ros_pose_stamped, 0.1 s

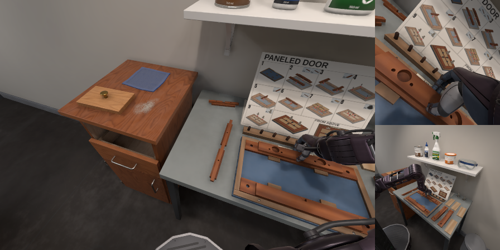R 349 -462 35, 1 -1 -100, 86 -52 1, 27, tips 12 13 105, 20 52 105, 6 53 105, -8 36 47, -19 35 43. Base. Camera 128 -17 515, 66 -11 -74, -17 -98 0
pose: {position: {x: 0.3494, y: -0.4620, z: 0.0346}, orientation: {x: 0.871, y: 0.491, z: 0.001, w: 0.007}}
gripper: {position: 0.0267}
thumb: {thumb_x: 0.0122, thumb_y: 0.0133, thumb_z: 0.1045}
index: {index_x: 0.0199, index_y: 0.0525, index_z: 0.1055}
middle: {middle_x: 0.0057, middle_y: 0.0527, middle_z: 0.1053}
ring: {ring_x: -0.0082, ring_y: 0.0358, ring_z: 0.0467}
little: {little_x: -0.0186, little_y: 0.0349, little_z: 0.0425}
base: {forward: 0.0000, left: 0.0000, turn_left: 0.000}

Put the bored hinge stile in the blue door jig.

pose: {position: {x: 0.3493, y: -0.4619, z: 0.0343}, orientation: {x: 0.871, y: 0.491, z: 0.001, w: 0.007}}
gripper: {position: 0.0327}
thumb: {thumb_x: 0.0122, thumb_y: 0.0111, thumb_z: 0.1046}
index: {index_x: 0.0189, index_y: 0.0565, index_z: 0.1055}
middle: {middle_x: 0.0057, middle_y: 0.0567, middle_z: 0.1053}
ring: {ring_x: -0.0082, ring_y: 0.0359, ring_z: 0.0465}
little: {little_x: -0.0184, little_y: 0.0349, little_z: 0.0425}
base: {forward: -0.0001, left: 0.0001, turn_left: 0.000}
